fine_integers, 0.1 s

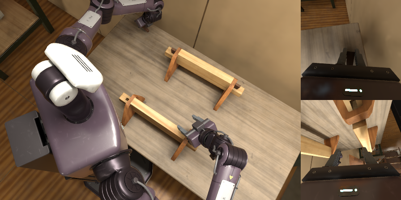R 385 -96 1034, -13 69 -71, -98 -18 0, 66. L 469 585 824, -14 55 -82, 97 25 0, 23. Base. Camera 146 -252 2017, 14 30 -94, 91 -42 0
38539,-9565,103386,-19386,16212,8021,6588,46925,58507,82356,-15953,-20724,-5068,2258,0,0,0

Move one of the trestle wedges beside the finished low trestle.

38545,-9593,103380,-19381,16218,8027,6588,45872,55899,83823,-17566,-19611,-5544,16,-10,-18,1
